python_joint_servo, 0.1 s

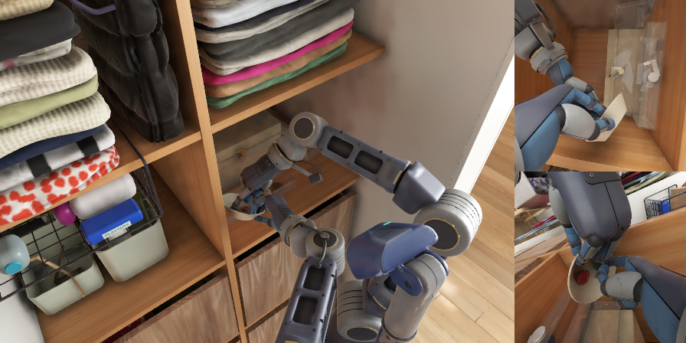R joints -47 -23 -34 105 29 67 -87, 499 -29 114, 32 14 -94, 3 99 15, 0, tips 28 65 79, 24 92 102, 4 34 53, -8 32 49. L joints -41 -34 18 132 -72 57 56, 444 -9 110, 67 39 -63, -73 44 -51, 0, tips 14 -33 104, 18 -45 106, 3 -42 103, -10 -41 103. Torso joints 334. Camera -35 292 804, 60 -39 -70, -58 -81 -5
right.servo_j([-0.813, -0.399, -0.585, 1.833, 0.515, 1.168, -1.510])
right.gripper.move(0.000)
right.move_thumb(0.028, 0.065, 0.079)
right.move_index(0.024, 0.092, 0.102)
right.move_middle(0.004, 0.034, 0.053)
right.move_ring(-0.008, 0.032, 0.049)
left.servo_j([-0.722, -0.602, 0.317, 2.297, -1.257, 0.991, 0.981])
left.gripper.move(0.000)
left.move_thumb(0.014, -0.033, 0.104)
left.move_index(0.018, -0.045, 0.106)
left.move_middle(0.003, -0.042, 0.103)
left.move_ring(-0.010, -0.041, 0.103)
torso.move(0.334)

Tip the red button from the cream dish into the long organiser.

right.servo_j([-0.863, -0.376, -0.687, 1.863, 0.637, 1.139, -1.582])
right.move_thumb(0.028, 0.066, 0.080)
right.move_index(0.024, 0.092, 0.101)
left.servo_j([-0.735, -0.551, 0.290, 2.285, -1.288, 1.015, 0.855])
left.move_thumb(0.013, -0.062, 0.088)
left.move_index(0.015, -0.022, 0.094)
left.move_middle(0.004, -0.037, 0.101)
left.move_ring(-0.009, -0.034, 0.099)
